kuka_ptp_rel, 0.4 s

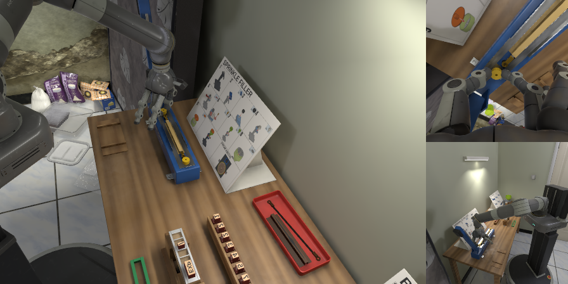R joints -35 74 -61 98 57 71 106, 617 -77 94, 0 0 -100, -100 3 0, 17, tips 0 -23 174, 30 116 164, 0 18 176, -30 116 164. Torso joints 861. Base. Camera -217 -700 868, 67 32 -67, 48 -88 6

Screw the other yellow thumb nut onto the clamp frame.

PTP_REL {A1 -0.68, A2 1.29, A3 -1.42, A4 -0.13, A5 0.66, A6 1.76, A7 8.84}
GRIP(2.5)
SET_thumb({thumb_x 0.0, thumb_y 2.8, thumb_z -0.9})
SET_index({index_x 0.0, index_y -9.9, index_z 6.1})
SET_middle({middle_x 0.0, middle_y -2.3, middle_z -0.2})
SET_ring({ring_x 0.0, ring_y -9.9, ring_z 6.1})
